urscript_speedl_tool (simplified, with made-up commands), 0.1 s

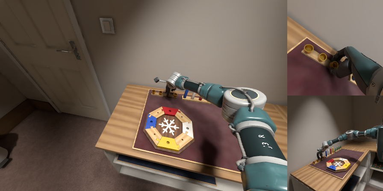R 178 566 604, 0 100 -1, 22 1 98, 20, tips 16 28 124, 24 62 125, 7 64 125, -10 40 64, -21 39 58. Base. Camera 608, 0 70 72, 100 0 0

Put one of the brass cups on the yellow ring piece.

speedl(in_tool([0.000, 0.000, 0.000, 0.00, 0.00, 0.00]), a=5)
rq_move(242)
set_thumb([0.003, 0.009, 0.004])
set_index([0.000, 0.000, 0.000])
set_middle([0.000, 0.000, 0.000])
set_ring([-0.001, 0.000, -0.012])
set_little([0.003, 0.000, -0.009])
set_base([0.000, 0.000, 0.00])
